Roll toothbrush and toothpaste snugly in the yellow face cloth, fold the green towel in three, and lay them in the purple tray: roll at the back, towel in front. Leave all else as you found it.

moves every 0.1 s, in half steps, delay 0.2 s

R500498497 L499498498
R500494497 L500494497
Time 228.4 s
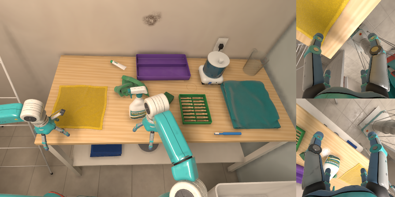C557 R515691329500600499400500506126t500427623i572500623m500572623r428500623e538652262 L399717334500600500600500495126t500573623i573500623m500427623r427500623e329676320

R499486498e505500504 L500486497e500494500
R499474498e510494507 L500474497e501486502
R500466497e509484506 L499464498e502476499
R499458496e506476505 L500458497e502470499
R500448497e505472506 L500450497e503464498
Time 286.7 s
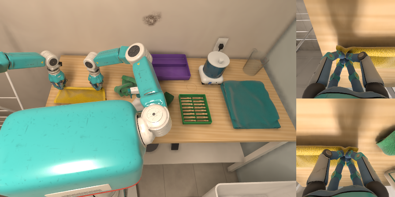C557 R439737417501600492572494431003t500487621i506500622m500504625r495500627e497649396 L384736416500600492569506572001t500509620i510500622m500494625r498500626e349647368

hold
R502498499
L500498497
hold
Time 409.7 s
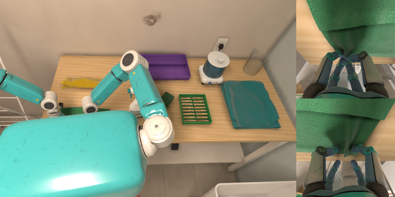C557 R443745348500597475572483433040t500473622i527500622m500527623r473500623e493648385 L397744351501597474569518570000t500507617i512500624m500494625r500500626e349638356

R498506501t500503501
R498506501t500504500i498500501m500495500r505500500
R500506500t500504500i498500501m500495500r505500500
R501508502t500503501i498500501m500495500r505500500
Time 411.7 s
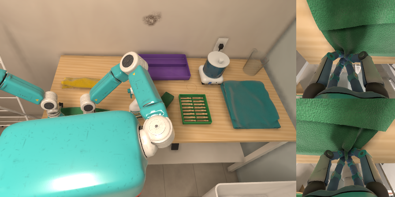C557 R440746350500597474572482433006t500488623i514500623m500508625r494500627e493649385 L397744350501597474569518570000t500507617i512500624m500494625r500500626e349638356

Rm500458461r537500462
Rt500521484r536500463
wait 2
R504502505 L498496501
R504492509499500498500 L496492505497500500500
R512472519493500498500 L490478513493500500500
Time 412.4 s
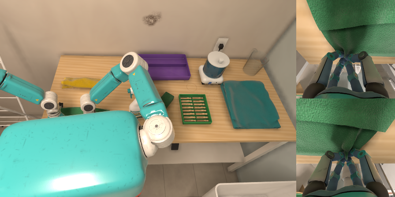C557 R440746350500597474572482434000t500493621i512500621m500505626r496500624e493650385 L397744350501597474569518570000t500507617i512500624m500494625r500500626e349638356

R516452528487500500500 L484464522486500501500
R516448543481500502500r536500464 L483458541480500500500
R514458557477500500500 L484462558477500500500
R510482568476500498500 L487482568477500500500
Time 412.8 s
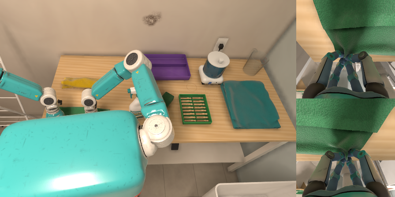C557 R442742353501595470572479434000t500493620i511500621m500505626r496500624e498648387 L395741353501596471569521569000t500507617i512500624m500494625r500500626e346637355

R507504568480500497500 L490504566480500500500
R506514551485498497500 L492514549486500501500
R506514531490498497500 L493514530491500502500
R505508514 L493508513494500502500
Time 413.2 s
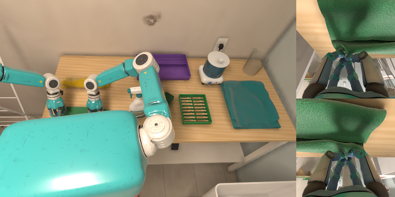C557 R443736366500589455572469438000t500493621i511500621m500505626r496500624e506653388 L394735365502590456569531565000t500507617i512500624m500494625r500500626e348642356

hold
R507500500500500497500
hold
hold
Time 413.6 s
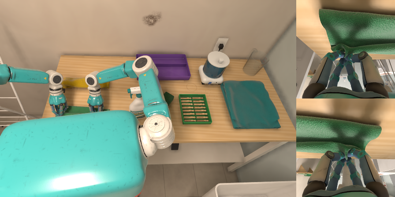C557 R443738372500587450573465441000t500493620i511500621m500505626r496500624e505657387 L394737371502586449570535563000t500507617i512500624m500494625r500500626e350647358

hold
R506500505t500520485i469500475m500458462r535500465 L494502505t500487491i463500468m500538463r541500462
R505500514t500509492i480500485m500472477r522500479 L494502512t500496497i475500481m500525478r527500478
R504500525t500487501i505500499m500498493r494500496 L495500524t500516504i503500496m500497494r504500493
R502502532t500471503i525500502m500528498r468500500 L496500534t500529506i524500500m500471499r477500499
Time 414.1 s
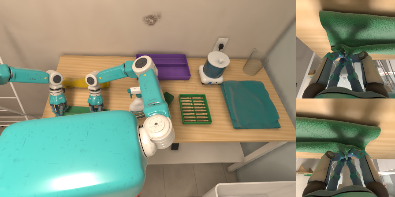C557 R443738372500586450573465441000t500493620i511500621m500505626r496500624e505657387 L394737371502586450570535563000t500507617i512500624m500494625r500500626e351647358

R500502533t500470503i528500502m500536497r465500500 L497502535502500503500t500532506i527500500m500470500r460500498
R497500532504500499500t500479502m500531500r472500502 L502502532504500502500t500520502i524500501m500475501r460500500
R499500528507500500500t500492500i510500500m500516499r487500500 L501502527506500501500t500507500i511500500r476500499
R500500523508500501500t500499500 L497502522508500501500
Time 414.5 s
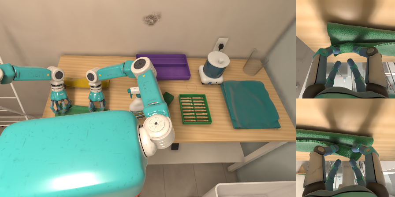C557 R443739380501587450572465441051t500465623i533500623m500529624r469500623e504659387 L393738379501587450569535563053t500536623i532500623m500470624r477500624e354650359

R501502522508500501500 L497502520510500500500t500499500r497500500
R501502522510500500500 L497502520510500500500
R502502519510500500500 L497502520510500500500
R503500518513500500500 L497500520513500500500
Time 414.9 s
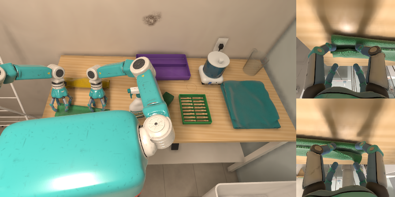C557 R443739386501589455573469439064t500461623i539500623m500539623r462500623e503658387 L392739384501589455569531565064t500539623i539500623m500462623r461500623e356651360

R505498519514500499500 L496498518514500502500
R503494518516500501500 L495496516516500501500
R504488515518500501500 L495488514520500500500
R504476509524500502500 L496476511524500502500
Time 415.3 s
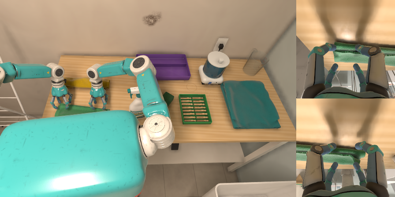C557 R444740390501593464573474436064t500461623i539500623m500539623r461500623e503657387 L392739389501593464569526568064t500539623i539500623m500462623r461500623e355650360

R504462502530500500500e507434502 L497462502528500501500e476438485
R503454498531502501500e503426498 L498454497530500500500e477428483
R501460494526500501500 L498458494526500501500e482442483
R502472496516500501500 L499472496517500499500
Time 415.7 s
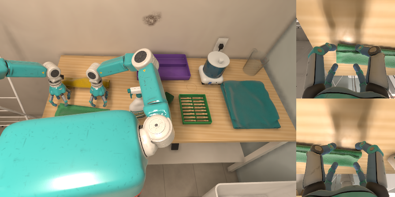C557 R444735393501598482573487433064t500461623i539500623m500539623r461500623e505647388 L391734392500598482569513571064t500539623i539500623m500462623r461500623e352641358

R503486498507500500500 L502486499507500500500
R502494499503500500500 L500494500503500500500
hold
hold
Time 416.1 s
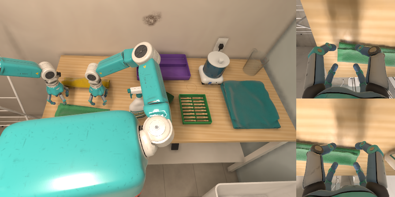C557 R445730392500600493573495431064t500461623i539500623m500539623r461500623e505638387 L391729392500600493569505572064t500539623i539500623m500462623r461500623e349632355

hold
hold
Re504510502
Re519528505
Re523544507
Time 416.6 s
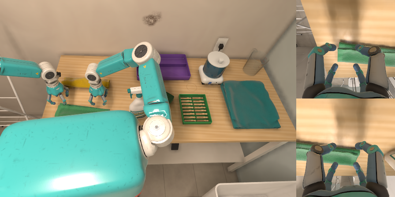C557 R445730392500600493573495431064t500461623i539500623m500539623r461500623e505638387 L391729392500600493569505572064t500539623i539500623m500462623r461500623e349632355

Re525548506
Re521552504 Le500500500
Re514538502
hold
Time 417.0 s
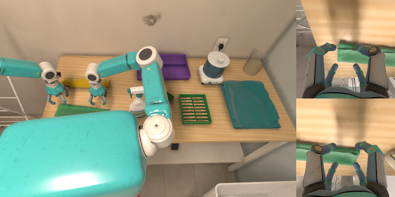C557 R445730392500600493573495431064t500461623i539500623m500539623r461500623e510646388 L391729392500600493569505572064t500539623i539500623m500462623r461500623e349632355

hold
R499496498
hold
hold
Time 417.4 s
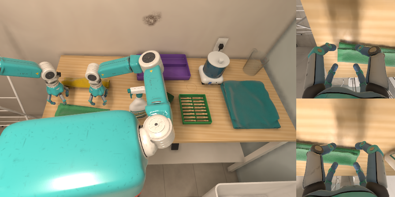C557 R445730393500600493573495431064t500461623i539500623m500539623r461500623e512650389 L391729392500600493569505572064t500539623i539500623m500462623r461500623e349632355

B505500501
B519500505
B533500510
B542501514
B542500515
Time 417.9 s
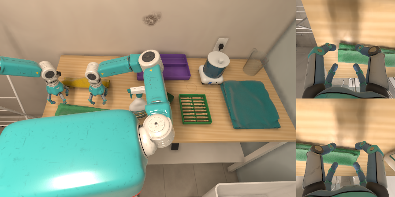C557 R444729395500600493573496432064t500461623i539500623m500539623r461500623e511650392 L390729394500600494569504572064t500539623i539500623m500462623r461500623e348632359

B534501510
B519501503
hold
hold
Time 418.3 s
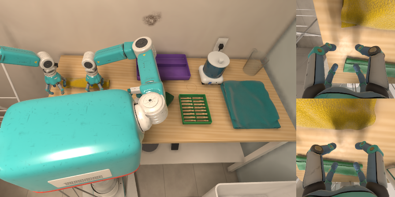C557 R437730412500600492575495434064t500461623i539500623m500539623r461500623e503650411 L383730409501600493566505575064t500539623i539500623m500462623r461500623e342632370

hold
hold
hold
hold
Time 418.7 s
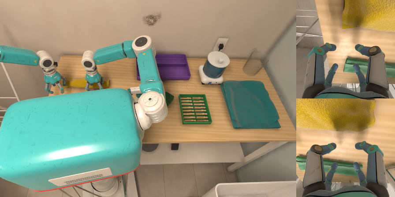C557 R436730413500600493576495435064t500461623i539500623m500539623r461500623e503650413 L382729410501600493566505575064t500539623i539500623m500462623r461500623e342632372

hold
hold
hold
R494496505t500494500i506500500m500506500r494500500 L498494497t500506500i506500500m500494500r494500500 B500500500
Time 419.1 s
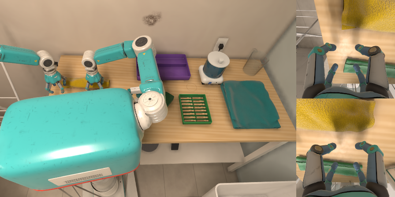C557 R436730413500600493575495434064t500461623i539500623m500539623r461500623e503650412 L383729410501600493566505575064t500539623i539500623m500462623r461500623e342632373

R486492511503500500500t500486500i514500500m500514500r486500500 L497488492t500514500i514500500m500485500r486500500
R473490523508502501500 L491480489503502500500t500517500i517500500m500483500r483500500
R460488536510502500500 L486474485506502501500
R450484546513502500500 L484468482506502501500
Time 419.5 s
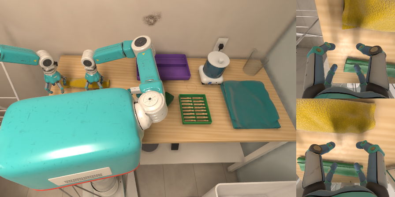C557 R435729415500600493575496434075t500455623i544500623m500544623r456500623e502650412 L382729410501600493566505575076t500545623i544500623m500456623r456500623e341631372

R443482551514502502500 L484464479506502501500
R446484549513502500500 L484466479506502501500
R456488541510502500500 L487470483504502499500
R468490530508502501500 L490478487
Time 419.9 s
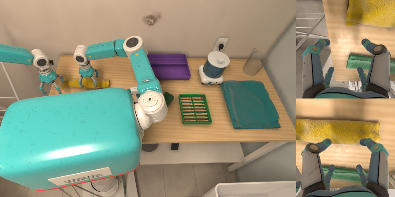C557 R425727425500600502574502433091t500448623i552500623m500552623r448500623e492650410 L379723407500600497567502574099t500557623i556500623m500444623r444500623e337625368

R481492517506502501500 L494486492503500500500
R490494507
R498496501503500500500 L500496497
hold
